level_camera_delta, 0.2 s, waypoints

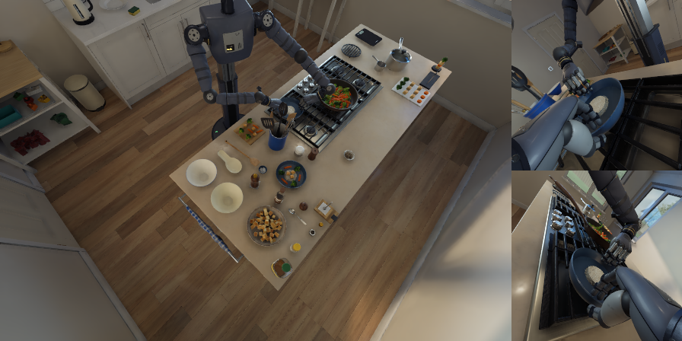R 200 1222 1065, 23 97 5, 95 -24 21, 16, tips 15 31 124, 21 63 125, 3 62 125, -13 63 122, -27 65 109. L 390 1221 1101, -24 97 -4, 96 25 14, 15, tips 15 -32 124, 20 -62 126, 4 -62 126, -13 -63 122, -27 -64 109. Base. Camera 2210, 3 91 42, 100 -3 0

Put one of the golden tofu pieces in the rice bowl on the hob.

R500488500500500500501t500500500i500499500m501500500r500500500l500500500 L500488500500500500499t500500500i500500500m500500500r500499500l500500500 B500500500
